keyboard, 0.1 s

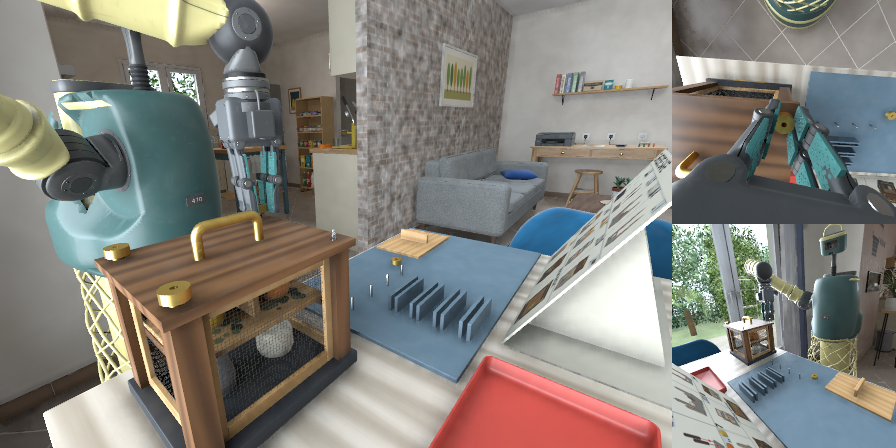R -123 106 486, 1 100 -1, 81 0 59, 21. Base. Camera 328, -1 29 96, 100 3 0

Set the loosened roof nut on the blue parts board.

> r7 x9
